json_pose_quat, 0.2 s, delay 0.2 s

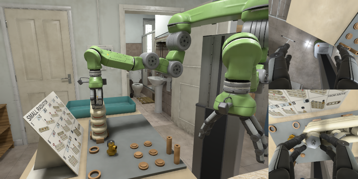R 571 -343 212, 0 0 -100, -53 -85 0, 41, tips 18 -29 147, 18 28 147, -18 28 146, -18 -29 146. L 460 252 210, 0 0 -100, 0 -100 0, 126, tips 18 74 147, 18 -74 147, -18 -74 147, -18 74 147. Base. Camera 925 391 458, -62 -75 -21, -77 64 -2
{"right": {"position": [0.571, -0.343, 0.212], "rotation": [0.001, -0.961, 0.278, 0.000], "gripper": 0.041, "thumb": [0.018, -0.029, 0.147], "index": [0.018, 0.028, 0.147], "middle": [-0.018, 0.028, 0.146], "ring": [-0.018, -0.029, 0.146]}, "left": {"position": [0.460, 0.252, 0.210], "rotation": [0.001, -1.000, 0.001, 0.001], "gripper": 0.126, "thumb": [0.018, 0.074, 0.147], "index": [0.018, -0.074, 0.147], "middle": [-0.018, -0.074, 0.147], "ring": [-0.018, 0.074, 0.147]}, "base": [0.000, 0.000, 0.000]}

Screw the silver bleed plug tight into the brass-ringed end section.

{"right": {"position": [0.570, -0.343, 0.212], "rotation": [0.001, -0.997, -0.076, 0.001], "gripper": 0.036, "thumb": [0.018, -0.026, 0.147], "index": [0.018, 0.024, 0.147], "middle": [-0.018, 0.026, 0.147], "ring": [-0.018, -0.027, 0.147]}}
